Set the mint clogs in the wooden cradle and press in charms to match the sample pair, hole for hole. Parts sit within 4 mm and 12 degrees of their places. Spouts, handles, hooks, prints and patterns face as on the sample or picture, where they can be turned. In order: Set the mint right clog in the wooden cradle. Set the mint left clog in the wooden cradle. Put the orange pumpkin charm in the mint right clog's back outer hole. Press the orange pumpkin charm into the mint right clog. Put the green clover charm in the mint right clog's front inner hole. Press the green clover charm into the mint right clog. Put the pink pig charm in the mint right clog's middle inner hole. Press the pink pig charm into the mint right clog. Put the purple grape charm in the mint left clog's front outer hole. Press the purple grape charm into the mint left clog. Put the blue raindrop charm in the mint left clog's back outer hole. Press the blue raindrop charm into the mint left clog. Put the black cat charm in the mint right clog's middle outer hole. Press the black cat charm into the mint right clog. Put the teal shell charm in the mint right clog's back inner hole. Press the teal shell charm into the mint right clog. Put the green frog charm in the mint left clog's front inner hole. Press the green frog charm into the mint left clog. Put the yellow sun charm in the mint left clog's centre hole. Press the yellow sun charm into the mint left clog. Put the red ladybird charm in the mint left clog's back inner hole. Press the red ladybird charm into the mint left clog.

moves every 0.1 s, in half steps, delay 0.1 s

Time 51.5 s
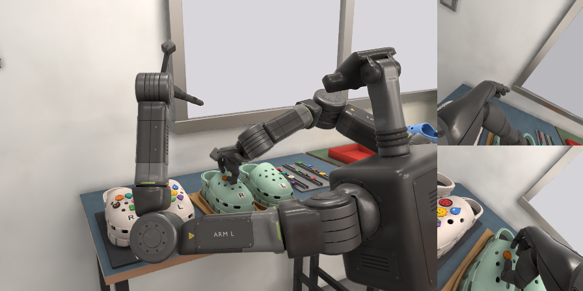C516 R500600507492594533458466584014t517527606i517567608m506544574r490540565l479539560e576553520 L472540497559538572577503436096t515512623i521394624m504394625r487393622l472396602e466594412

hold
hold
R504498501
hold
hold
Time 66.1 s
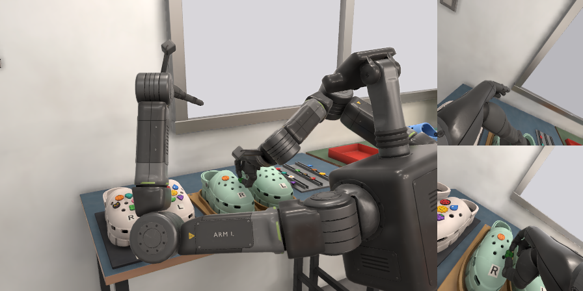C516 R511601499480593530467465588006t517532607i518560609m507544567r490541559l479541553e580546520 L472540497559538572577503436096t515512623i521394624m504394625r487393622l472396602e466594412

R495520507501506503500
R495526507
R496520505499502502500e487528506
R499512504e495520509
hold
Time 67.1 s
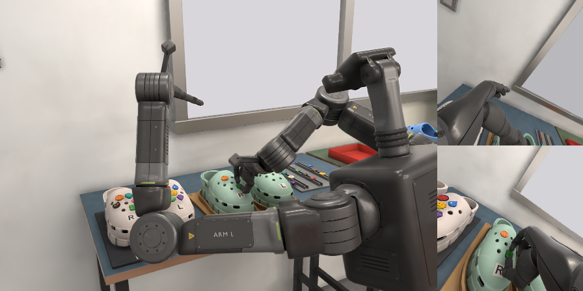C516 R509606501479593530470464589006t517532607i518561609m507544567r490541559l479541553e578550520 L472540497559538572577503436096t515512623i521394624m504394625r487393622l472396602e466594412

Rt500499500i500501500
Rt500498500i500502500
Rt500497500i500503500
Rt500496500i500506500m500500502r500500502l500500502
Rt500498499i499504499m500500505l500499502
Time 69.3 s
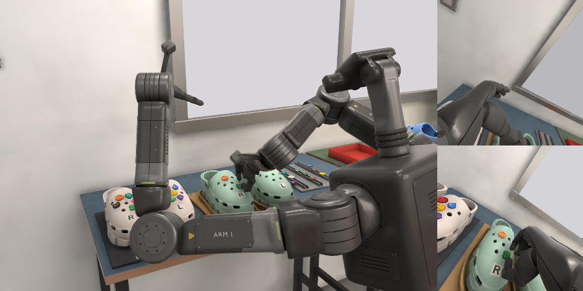C516 R510604500479593530471464589007t517531607i518562608m506544574r490540566l479539559e579549520 L472540497559538572577503436096t515512623i521394624m504394625r487393622l472396602e466594412

Rt500502500i500495500
Rt500503500i500495500
R502500501t500503500i500495500
Rt500503500i501494500
R502500501t500503499
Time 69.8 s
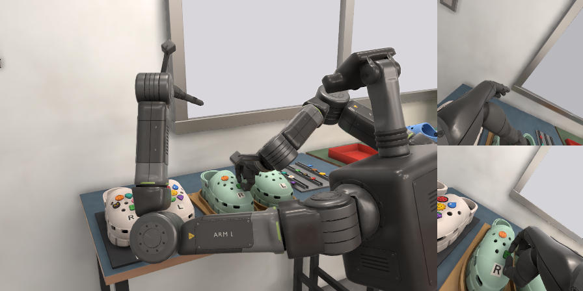C516 R510604500479593530470464589000t517535607i519555608m506544574r490540566l479539559e579550520 L472540497559538572577503436096t515512623i521394624m504394625r487393622l472396602e466594412

R502500501t500503499i500498499
R502502501t500503500
R502504501t500504500
R502504501t500504500
R501506503t500500499i500499499
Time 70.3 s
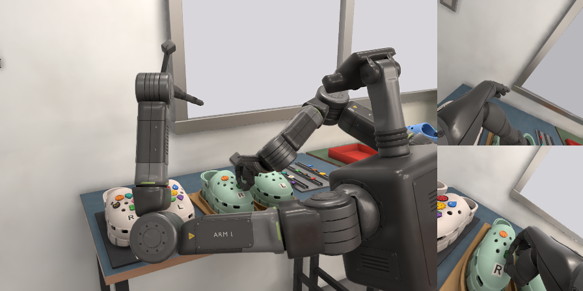C516 R510605500479593530470464589000t517539607i519552608m507544574r490540566l479539559e578550521 L472540497559538572577503436096t515512623i521394624m504394625r487393622l472396602e466594412

R498514506t501505497i501494497m500500499r500500499l500500499
R497524507t502514491i503486491m500500497r500500497l500500498e489526506
R496530509t504521485i505480485l500500497e489538511
R496538511t504522485i505480485m500500497r500500497e487546512
Rm500500497r500500497l501501498
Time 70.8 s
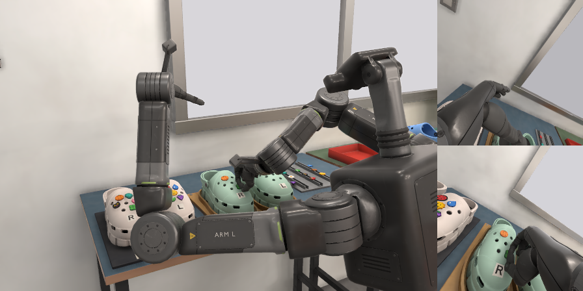C516 R510606501478592531471463588000t517540605i520551606m507544572r490540563l479539557e578553522 L472540497559538572577503436096t515512623i521394624m504394625r487393622l472396602e466594412

R496536509m500500497r500500497l501501498
R497502503500500500500m500500497r500500497l501501498
Rm500500497r500500497l500500498
Rm500500497l500500498
R502504505m500500497r499501498l500500498
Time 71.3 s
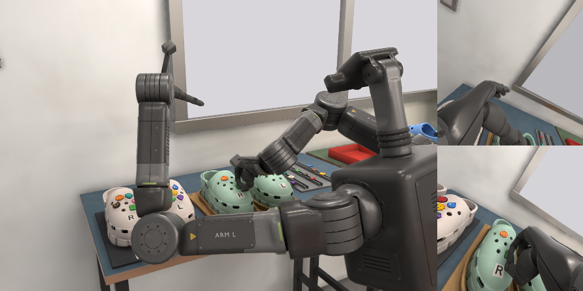C516 R509606501476592531472463588000t517540605i520550606m507544567r491540559l479540554e577555522 L472540497559538572577503436096t515512623i521394624m504394625r487393622l472396602e466594412

Rm500500497l500501498
R503502503t504521485
R505488498499500497500t502513492i502490492m500500502r500500502l500500501
R514472497t500496499i499507499m500499504r500499504l501499503
R538458506497496497500t500486502i498519501m499500509r500499507l501498507e531470514
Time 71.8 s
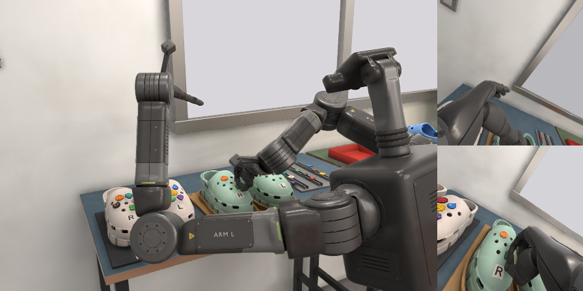C516 R509605501477592531471463588000t517540605i520550607m507544564r490541557l478541552e577555522 L472540497559538572577503436096t515512623i521394624m504394625r487393622l472396602e466594412

R565456521496494494500t499485502i497518502m499500509l500499505e562450533
R590468544492490493500t500488503m500499504r500500504l500500503e596432541
R601488561490490492500t500495500m500500502l500500502e616442554
R606504571491490490500r500500502e623474565
R605512573491490490500t500499499e625504570
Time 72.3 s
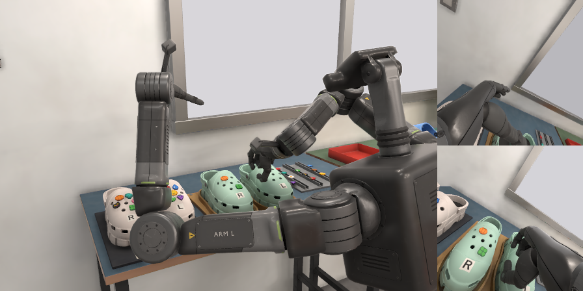C516 R524598507479594526465468588016t517525607i517569608m506543573r490540565l479539558e594543530 L472540497559538572577503436096t515512623i521394624m504394625r487393622l472396602e466594412

R605516573491490490500e632522568
R603518572491490490500e636534559
R602518574493490491500e645538547
R600520573493490491500e652550540
R600522573492492493500e653562525
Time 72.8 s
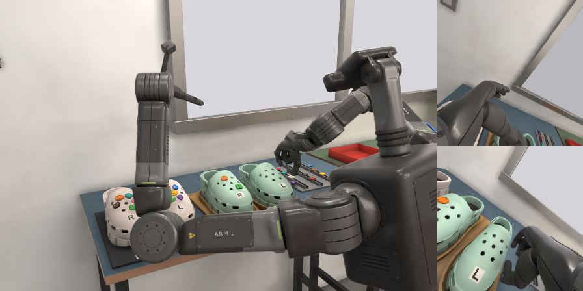C516 R548602525485597518455477587017t517524606i517569608m506543574r490540566l479539559e626547545 L472540497559538572577503436096t515512623i521394624m504394625r487393622l472396602e466594412

R600524573493492491500
R601526576493492491500
R600526573493490491500
R600528573492490493500
R598528572492490493500
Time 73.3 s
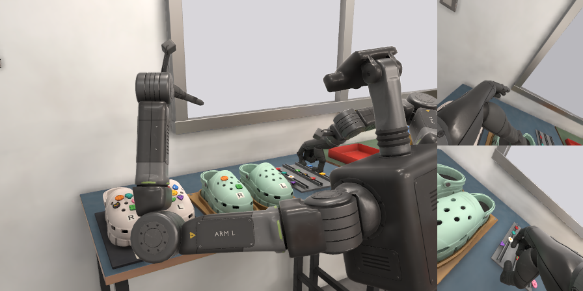C516 R572609542491599511448486584017t517524606i517569608m506543574r490540566l479539559e663563546 L472540497559538572577503436096t515512623i521394624m504394625r487393622l472396602e466594412

R598530574493492491500
R595532571493490491500
R585534563493492491500
R572534552494492493500
R547532533496494494500
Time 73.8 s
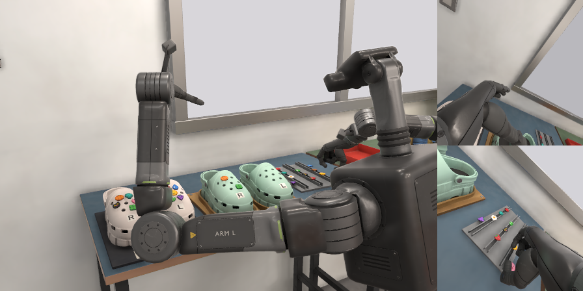C516 R595616559497600503440495580017t517524606i517569608m506543574r490540566l479539559e690579533 L472540497559538572577503436096t515512623i521394624m504394625r487393622l472396602e466594412

R527526519498494495500
R510516506
hold
hold
hold
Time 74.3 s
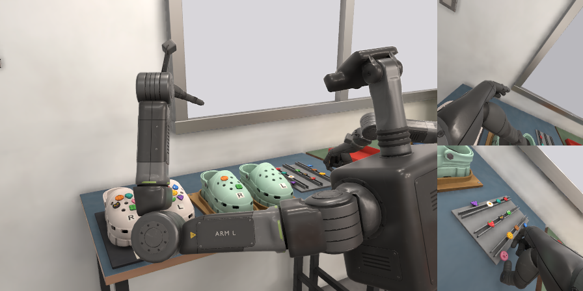C516 R602622564500600501437499578017t517524606i517569608m506543574r490540566l479539559e695582529 L472540497559538572577503436096t515512623i521394624m504394625r487393622l472396602e466594412

hold
hold
R499496497
hold
R499498497
R499498497
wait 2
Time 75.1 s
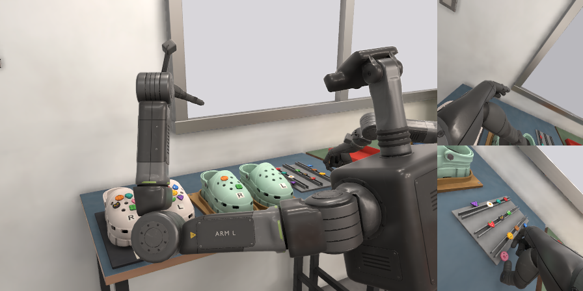C516 R601622563500600501437499578017t517524606i517569608m506543574r490540566l479539559e694582529 L472540497559538572577503436096t515512623i521394624m504394625r487393622l472396602e466594412

R501508498499506502500
R499518497501512503500
R499526497501512503500
R499522497
R501514498
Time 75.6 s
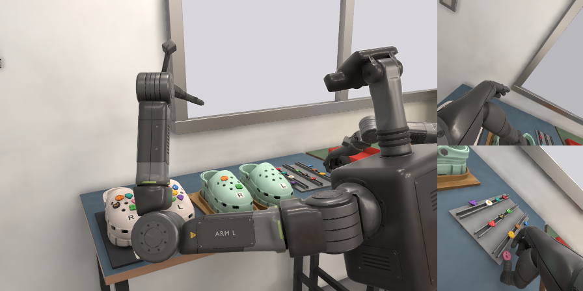C516 R601625563499600501442498581017t517524606i517569608m506543574r490540566l479539559e694582529 L472540497559538572577503436096t515512623i521394624m504394625r487393622l472396602e466594412

hold
R501498498500502500500
hold
hold
hold
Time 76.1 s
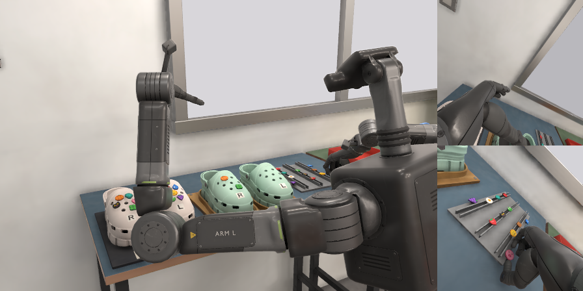C516 R601627563499600501443498582017t517524606i517569608m506543574r490540566l479539559e694582529 L472540497559538572577503436096t515512623i521394624m504394625r487393622l472396602e466594412

R502498501t501505500i501495500
hold
R502498501t500504500i500495500
Rt500502500i501495500
Ri501495500
Rt500502500i501495500
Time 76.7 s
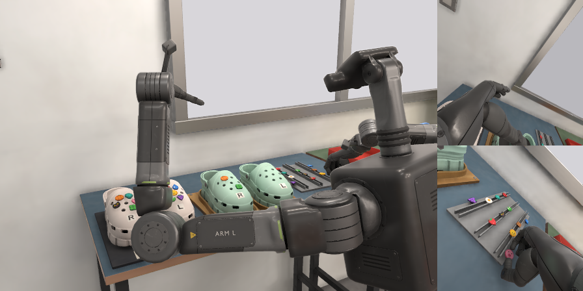C516 R601627564499600501443498582009t518529606i518563608m506543574r490540566l479539559e694583529 L472540497559538572577503436096t515512623i521394624m504394625r487393622l472396602e466594412

Rt500500499i500499499r500500499
Rt500502498i500498498m500500497r500500497l500500498
hold
Rt500503499i500497499m500500497r500500497l501500497
R501496498i500496499m500500497r500500497
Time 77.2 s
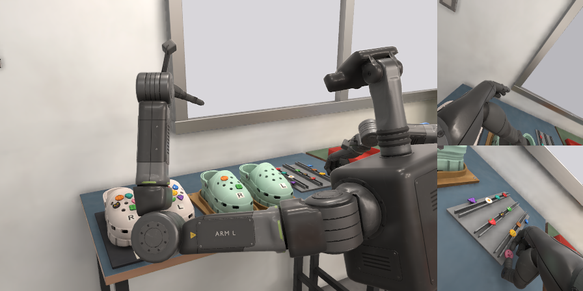C516 R601627564499600501443498582007t518530606i518561607m506543572r490540564l478539558e694583529 L472540497559538572577503436096t515512623i521394624m504394625r487393622l472396602e466594412

R501482498m500500497l501501498
R498468499m500500497r500501498l500501498
R493450495501500503500
R482440485500502504500
R459436467501504509500m500501499r500501498l500500499e470472527
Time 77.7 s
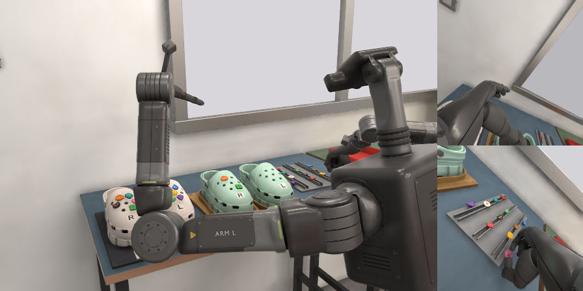C516 R601622564498600501443498582007t518531607i518561608m506543567r490540561l479540555e694582530 L472540497559538572577503436096t515512623i521394624m504394625r487393622l472396602e466594412

R433438451499508513500e453456540 Le500498500
R415444437501510515500e432444549
R407454430501510515500e415442553
R402458428501508515500e401438552
R402462428501508515500e392434546
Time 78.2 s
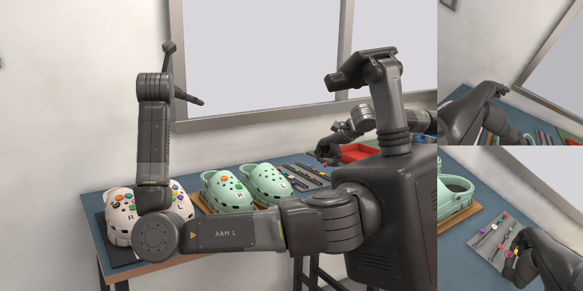C516 R585609552489599502449492586007t518531607i518561608m506544566r490541559l478540554e682572539 L472540497559538572577503436096t515512623i521394624m504394625r487393622l472396602e466594412

R402466426501508515500
R400470425500510517500
R399472424498510516500
R400474427498510516500e363444509
R400476427501508515500e361448498
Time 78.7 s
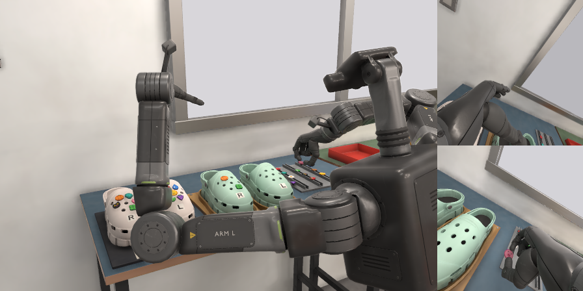C516 R560601535477597504457486589007t518531607i518561608m506544566r490541559l478540554e653557548 L472540497559538572577503436096t515512623i521394624m504394625r487393622l472396602e466594412

R400476427501508515500e358454484
R400480427501508515500e361466476
R399482429500510517500e362472464
R396486430500510517500e367480457
R399492433500510517500e373490451
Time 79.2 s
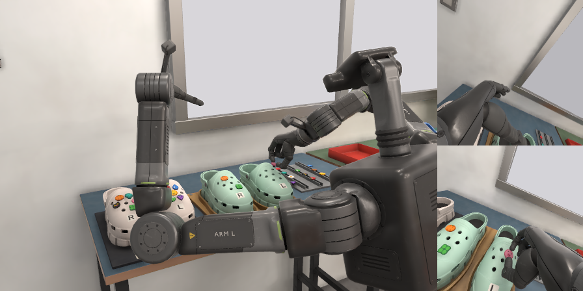C516 R535596518465594506465481592007t518531607i518561608m506544566r490541559l478540554e620547544 L472540497559538572577503436096t515512623i521394624m504394625r487393622l472396602e466594412

R409506441501508515500e390502453
R419516454501506513500e407510458
R442524471500504511500
R466522489
R488516498500502504500
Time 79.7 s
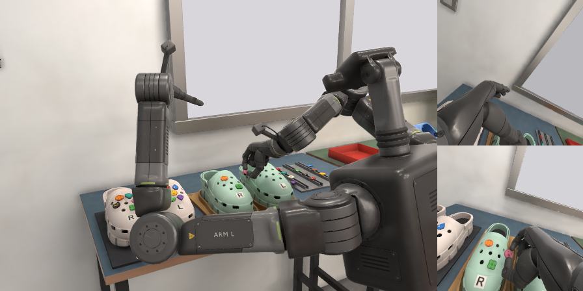C516 R513598505456589509474478594007t518531606i518561608m506544566r490541559l478540554e595547533 L472540497559538572577503436096t515512623i521394624m504394625r487393622l472396602e466594412

hold
hold
hold
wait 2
R506498502
hold
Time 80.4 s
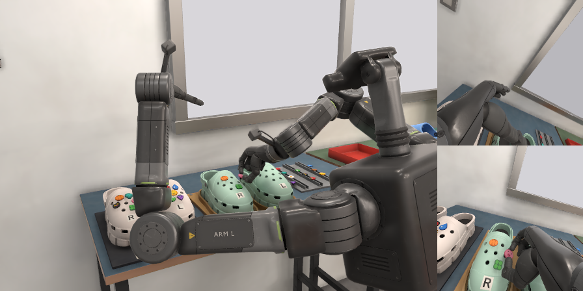C516 R511600505454588509475477594007t518531607i518562608m506544566r490541559l478540554e593548533 L472540497559538572577503436096t515512623i521394624m504394625r487393622l472396602e466594412

hold
hold
R497508501503494499500
R492516503505490498500
R490520505
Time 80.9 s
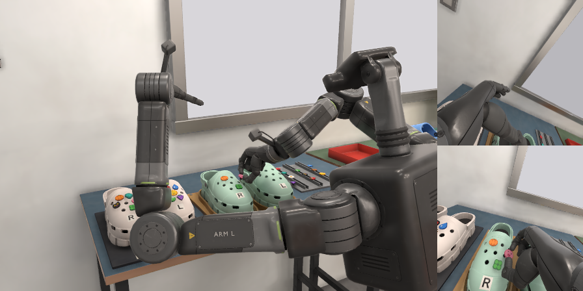C516 R511601506455589509473476593007t518531607i518562608m506544566r490541559l478540554e593548533 L472540497559538572577503436096t515512623i521394624m504394625r487393622l472396602e466594412

R492518505
hold
R500502500
hold
hold
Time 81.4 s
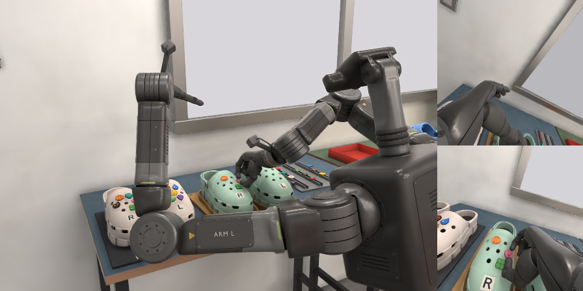C516 R510605506455589509470475592007t518531607i518562608m506544566r490541559l478540554e592551534 L472540497559538572577503436096t515512623i521394624m504394625r487393622l472396602e466594412

Rt500501499i501498499
Rt500499500i500499500
Ri500501500
Rt500498500i500502500
Rt500497500i500503500
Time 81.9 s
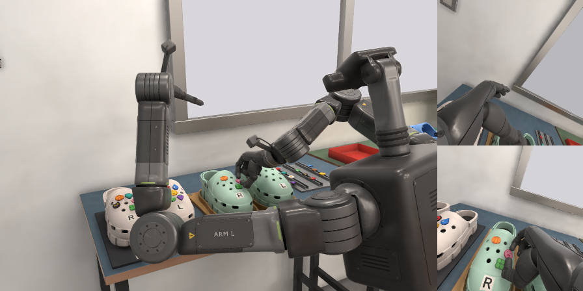C516 R509605506455589509471475592008t518530606i518562608m506544566r490541559l478540554e592551533 L472540497559538572577503436096t515512623i521394624m504394625r487393622l472396602e466594412

Rt499496500i499505500m500499503r500500502l500500502
Rt499498500m500499505l500500503
Rt500499500m500500506l500500503
R504496500r500500502
R504492500m500500503l500500502
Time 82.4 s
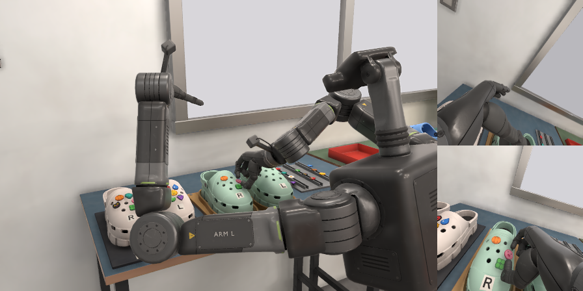C516 R509605506455589509471475592014t517526606i517567608m506544572r490541561l478540556e592551533 L472540497559538572577503436096t515512623i521394624m504394625r487393622l472396602e466594412

R507488498r500500502
R507486498r500500502
R507488498r500500502l501500501
Rr500500502
R503494499l500499501
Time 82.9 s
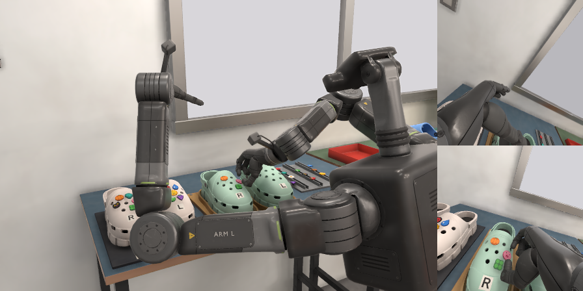C516 R510603506455589509471475592014t517526606i517567608m506543574r490541564l479540559e593550534 L472540497559538572577503436096t515512623i521394624m504394625r487393622l472396602e466594412

R503496499r500499501l500499501
Rr500499501
Rt500503500i500496499
R502500501t500505500i501494500
hold
Rt500503500i501495500
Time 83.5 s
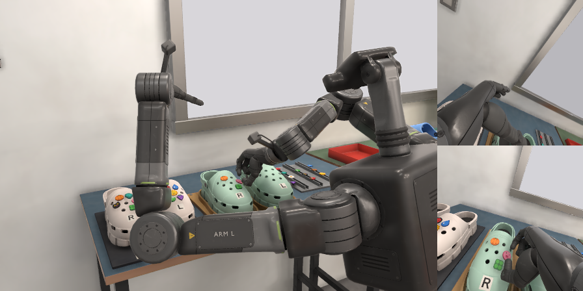C516 R510602506455589509471475592010t517529606i518564608m506543574r490540566l478539560e593550534 L472540497559538572577503436096t515512623i521394624m504394625r487393622l472396602e466594412

R502500501i500494500
Rt500502500i500494500
R501500498t500503500i500494500
R501500498t500504500i501494499
Rt500504500i501495499
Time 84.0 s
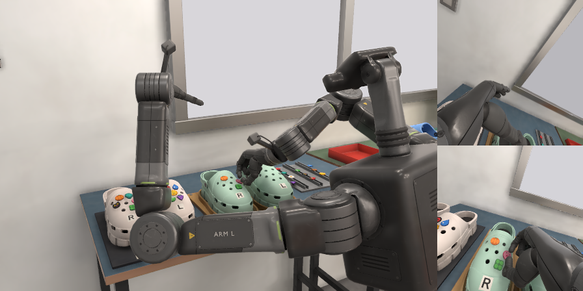C516 R510603506455589509471475592002t517533607i518556609m506543574r490540566l478539560e593550534 L472540497559538572577503436096t515512623i521394624m504394625r487393622l472396602e466594412

R502500501t500503500
R502500501t500503500
R500502500t500503500
R500502500t500505500
R500504500t500505500
